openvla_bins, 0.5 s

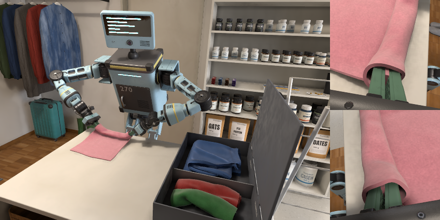R -417 131 1414, 69 71 -10, -38 25 -89, 3. L -231 159 1354, -80 51 33, 20 -29 93, 3. Base. Camera 1467, 4 -94 -35

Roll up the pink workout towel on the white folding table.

127 129 125 174 162 121 0 126 129 126 178 108 109 1 128 128 128
